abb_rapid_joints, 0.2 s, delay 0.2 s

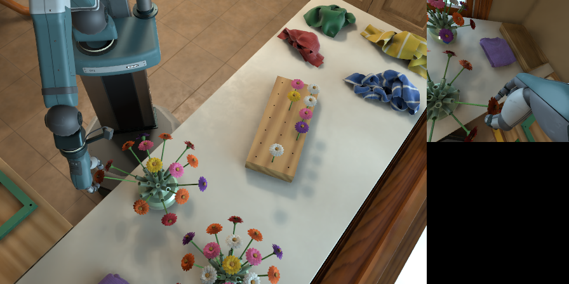R joints 5 22 107 35 17, 559 -16 208, -31 21 -93, 88 -31 -36, 24, tips 14 19 124, 15 71 125, 6 45 67. Torso joints 618. Base. Camera 1047 192 1177, -49 11 -87, 18 98 3
MoveAbsJ [4.6,21.6,107.0,35.2,17.5], vmax, fine, tool0;
g_MoveTo 23.7;
Set_thumb [14.3,18.9,123.8];
Set_index [15.3,70.6,125.1];
Set_middle [6.3,44.6,66.6];
Set_torso [617.9];
Set_base [0.0,0.0,0.0];

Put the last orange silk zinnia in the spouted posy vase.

MoveAbsJ [3.5,20.8,110.5,28.5,15.0], vmax, fine, tool0;
g_MoveTo 9.1;
Set_thumb [15.3,23.9,123.8];
Set_index [16.0,67.0,124.7];
Set_middle [6.4,44.6,66.6];
Set_base [0.1,0.0,0.0];
